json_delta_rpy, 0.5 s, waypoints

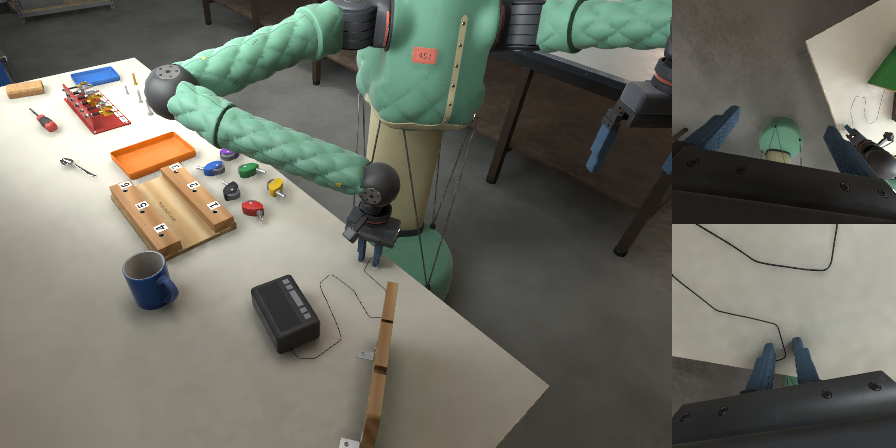R 656 -209 13, 0 0 -100, -43 -90 0, 24. L 813 148 384, 0 0 -100, 0 -100 0, 110. Camera 1373 -327 744, -75 4 -66, 2 100 4

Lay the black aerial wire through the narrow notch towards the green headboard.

{"right": {"position": {"x": -0.5, "y": 1.1, "z": -1.8}, "rotation": {"roll": 0.2, "pitch": 0.1, "yaw": 0.0}, "grip": 0.00}, "left": {"position": {"x": 0.2, "y": -0.1, "z": 0.1}, "rotation": {"roll": 0.0, "pitch": -0.1, "yaw": 0.0}}}
